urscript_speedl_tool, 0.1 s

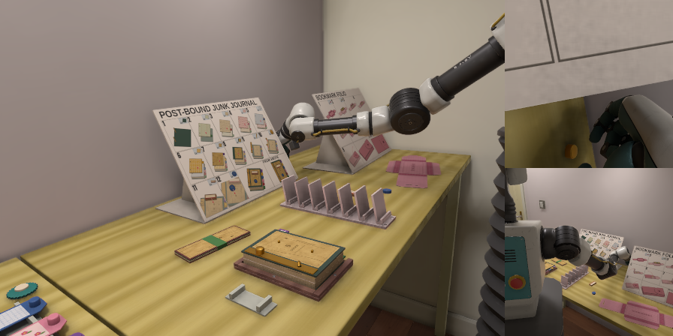R 69 293 1210, 12 83 55, -98 0 22, 14, tips 17 27 106, 17 67 108, 7 43 74, -10 40 66, -21 40 59. Base. Camera 1092, -1 25 97, 100 5 0

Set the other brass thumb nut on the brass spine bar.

speedl(in_tool([0.025, 0.000, 0.029, 0.00, 0.00, 0.00]), a=5)
rq_move(219)
set_thumb([0.000, 0.000, 0.000])
set_index([0.000, 0.000, 0.000])
set_middle([0.000, 0.000, 0.000])
set_ring([0.000, 0.000, 0.000])
set_little([0.000, 0.000, 0.000])
set_base([0.000, 0.000, 0.00])
